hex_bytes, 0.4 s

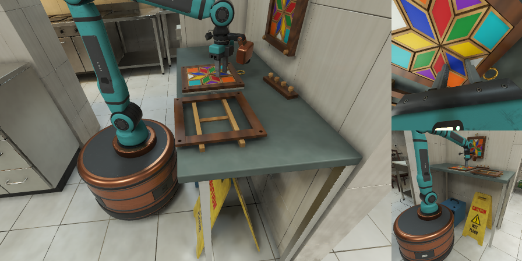R 90 336 811, 0 100 0, 66 0 75, 39. Camera 1232, -4 63 78, 100 6 0

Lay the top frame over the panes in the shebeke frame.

8047FF7CB80080080081C
